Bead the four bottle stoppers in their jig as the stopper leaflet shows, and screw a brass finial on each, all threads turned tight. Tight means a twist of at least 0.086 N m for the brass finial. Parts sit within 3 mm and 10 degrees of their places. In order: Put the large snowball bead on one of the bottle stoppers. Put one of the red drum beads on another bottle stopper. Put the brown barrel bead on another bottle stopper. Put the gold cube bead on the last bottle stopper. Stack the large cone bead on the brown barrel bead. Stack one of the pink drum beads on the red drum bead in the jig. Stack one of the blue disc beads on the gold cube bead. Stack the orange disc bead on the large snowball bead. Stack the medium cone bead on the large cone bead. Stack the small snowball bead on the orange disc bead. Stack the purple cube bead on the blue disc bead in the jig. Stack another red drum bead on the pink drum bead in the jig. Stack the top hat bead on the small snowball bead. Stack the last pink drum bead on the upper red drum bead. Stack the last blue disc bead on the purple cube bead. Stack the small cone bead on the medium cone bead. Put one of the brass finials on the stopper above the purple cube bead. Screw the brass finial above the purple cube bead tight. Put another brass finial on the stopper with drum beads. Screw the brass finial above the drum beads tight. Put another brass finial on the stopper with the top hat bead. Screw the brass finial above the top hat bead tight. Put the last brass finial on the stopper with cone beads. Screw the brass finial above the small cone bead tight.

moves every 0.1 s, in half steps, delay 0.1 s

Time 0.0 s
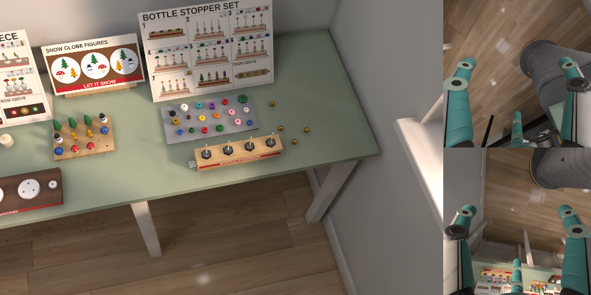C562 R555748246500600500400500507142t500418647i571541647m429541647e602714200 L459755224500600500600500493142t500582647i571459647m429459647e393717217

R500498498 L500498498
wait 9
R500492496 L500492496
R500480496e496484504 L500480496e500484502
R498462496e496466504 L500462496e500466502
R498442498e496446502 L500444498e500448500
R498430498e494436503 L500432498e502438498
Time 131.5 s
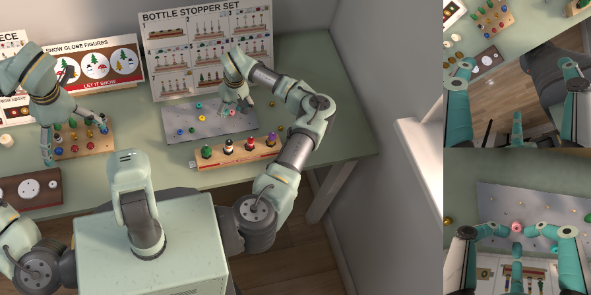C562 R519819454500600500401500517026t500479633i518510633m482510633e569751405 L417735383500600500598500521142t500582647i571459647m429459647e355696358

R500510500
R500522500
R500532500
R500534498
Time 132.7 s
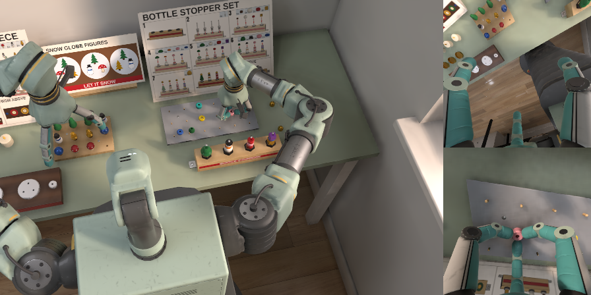C562 R519825455500600500401500517016t500484633i515509633m486508633e568754405 L417735383500600500598500521142t500582647i571459647m429459647e355696358

Rt500500499i499499499m502499499
Rt500502497i496498496m504498496
Rt500503497i495497496
Rm504498497
Rm505497497
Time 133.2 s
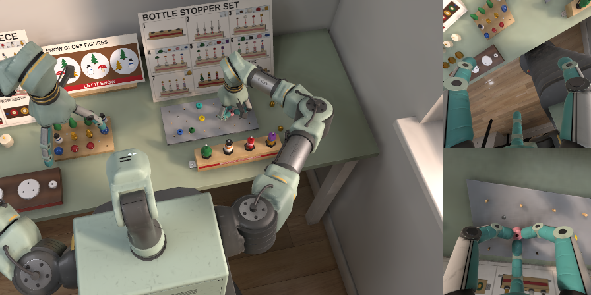C562 R519825455500600500401500517014t500485632i514508632m488507632e568754405 L417735383500600500598500521142t500582647i571459647m429459647e355696358

Rt500504497i494497496m505497496
Ri493496496m506496496
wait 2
R502488498
R502476496
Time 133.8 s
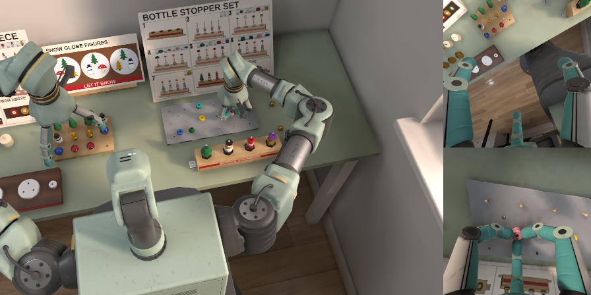C562 R518825455500600500401500517014t500484632i514508632m487507632e568754405 L417735383500600500598500521142t500582647i571459647m429459647e355696358

R505450486
R508428471
R516416450500496500500
R520416432500490500500
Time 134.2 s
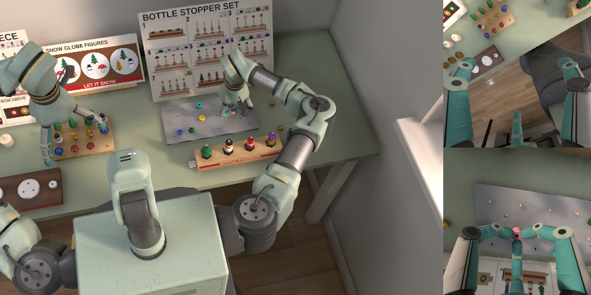C562 R519819453500600500401500517014t500484632i514508633m487507632e570751404 L417735383500600500598500521142t500582647i571459647m429459647e355696358

R525426422500480500500
R527434417498472500500
R528438411498468500500
R530436405498468500500i493495495
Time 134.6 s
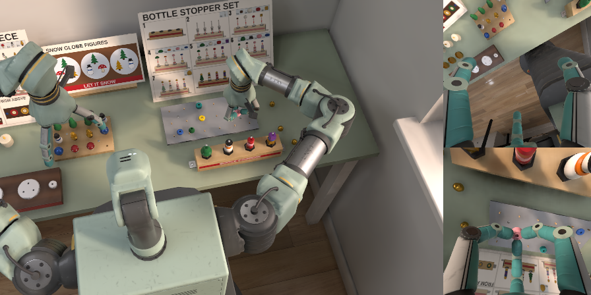C562 R523807442500600501400500508014t500484632i514508633m487507632e579744399 L417735383500600500598500521142t500582647i571459647m429459647e355696358

R531436397498470500500
R531436397500472500500
R528442407500476500500
R524452426500482500500
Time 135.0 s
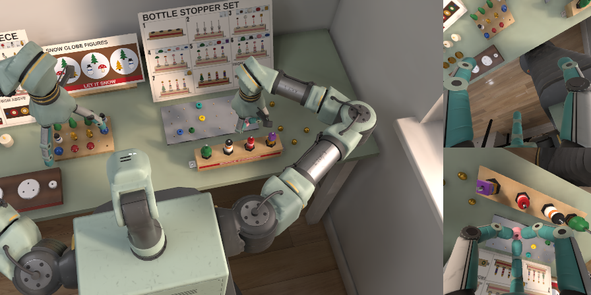C562 R528797427500600500400500491014t500484632i514508633m487507632e589739391 L417735383500600500598500521142t500582647i571459647m429459647e355696358

R516468452498488498500
R508484475
hold
hold
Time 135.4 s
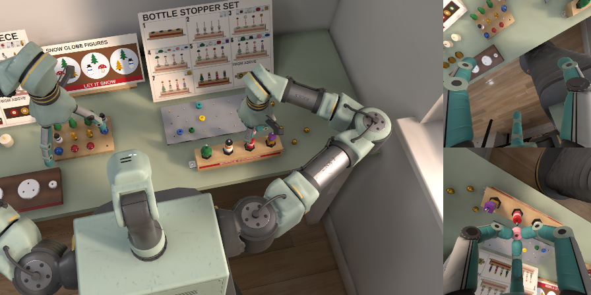C562 R532791418500600500402500482014t500484632i514508633m487507632e594736386 L417735383500600500598500521142t500582647i571459647m429459647e355696358

hold
hold
hold
hold
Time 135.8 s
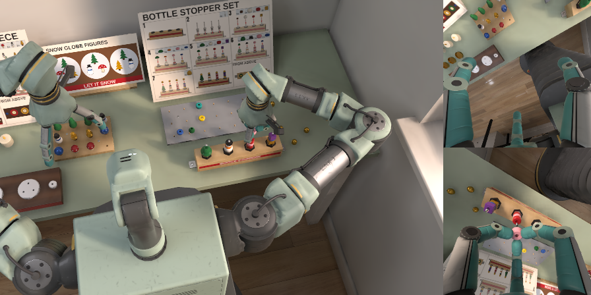C562 R532791417500600500402500482014t500484632i514508633m487507632e594736386 L417735383500600500598500521142t500582647i571459647m429459647e355696358

hold
R498514498
R496528500
R496534500
R498526500
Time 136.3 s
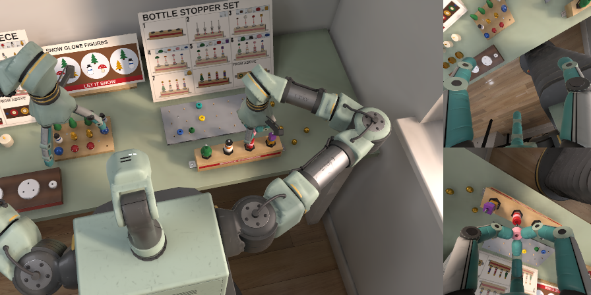C562 R532793418500600500402500482014t500484632i514508633m487507632e594737386 L417735383500600500598500521142t500582647i571459647m429459647e355696358

R500518498
R500512496
R500518496
R498522496
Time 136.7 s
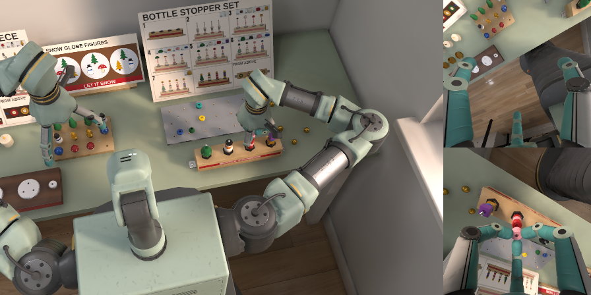C562 R532797418500600500402500482014t500484632i514508633m487507632e594739386 L417735383500600500598500521142t500582647i571459647m429459647e355696358

R498524498
R498520498t500504498i495496495m504497497e496504504
R500512498t500501499i498499498m501499499
R500504498t500499500i501500500m499500500
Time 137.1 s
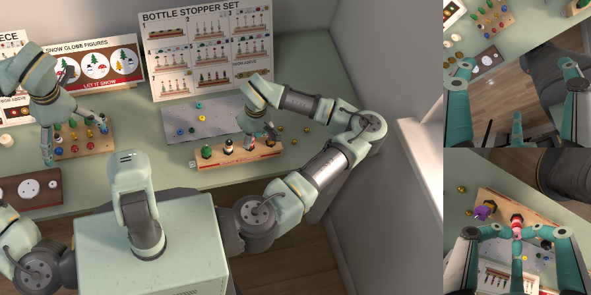C562 R531801418500600500402500482014t500484632i514508632m487507632e594740386 L417735383500600500598500521142t500582647i571459647m429459647e355696358

Rt500498500i502501501m498501500
Rt500496500i503502500m497502500
Ri503502500m496503500
hold
